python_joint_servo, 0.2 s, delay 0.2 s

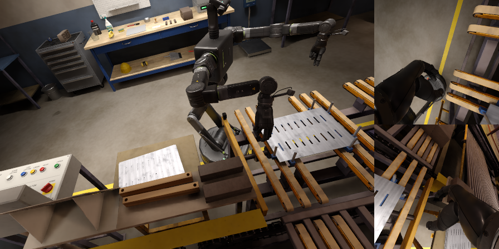R joints 114 72 -105 94 71 -101 79, 425 -503 359, -21 12 -97, 41 -89 -20, 73, tips 15 3 124, 24 90 125, 6 91 125, -10 41 66, -22 39 59. L joints 85 27 -66 49 76 -103 109, 605 235 311, -3 -65 -76, 2 -76 65, 28, tips 15 -26 124, 24 -68 125, 6 -68 125, -10 -40 66, -21 -39 59. Torso joints 379. Base. Camera 504 -1137 1065, -45 55 -70, 87 46 -18
right.servo_j([1.981, 1.261, -1.830, 1.639, 1.238, -1.768, 1.377])
right.gripper.move(0.073)
right.move_thumb(0.015, 0.003, 0.124)
right.move_index(0.024, 0.090, 0.125)
right.move_middle(0.006, 0.091, 0.125)
right.move_ring(-0.010, 0.041, 0.066)
right.move_little(-0.022, 0.039, 0.059)
left.servo_j([1.475, 0.480, -1.152, 0.853, 1.324, -1.803, 1.899])
left.gripper.move(0.028)
left.move_thumb(0.015, -0.026, 0.124)
left.move_index(0.024, -0.068, 0.125)
left.move_middle(0.006, -0.068, 0.125)
left.move_ring(-0.010, -0.040, 0.066)
left.move_little(-0.021, -0.039, 0.059)
torso.move(0.379)
base.move(0.000, 0.000, 0.000)

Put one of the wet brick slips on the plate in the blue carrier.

right.servo_j([2.036, 1.558, -1.777, 1.717, 0.976, -1.698, 0.923])
right.move_index(0.023, 0.091, 0.125)
right.move_ring(-0.010, 0.041, 0.065)
right.move_little(-0.021, 0.039, 0.059)
left.servo_j([1.475, 0.478, -1.153, 0.848, 1.324, -1.802, 1.896])
left.move_index(0.024, -0.069, 0.125)
